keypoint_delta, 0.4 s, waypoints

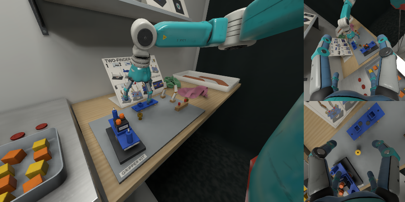R -56 172 398, -15 95 26, 70 29 -66, 107, tips 0 -60 123, 60 0 123, 0 60 123, -60 0 123. L -298 -84 101, 66 46 60, 67 0 -74, 126, tips 0 73 123, 73 0 123, 0 -73 123, -73 0 123. Base. Head -42 28. Camera 1181, 0 47 88, 100 0 0

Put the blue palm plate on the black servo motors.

R534520559491471529478506522t500500500i500500500m500500500r500500500 L500500500500500500500500500 B500500500
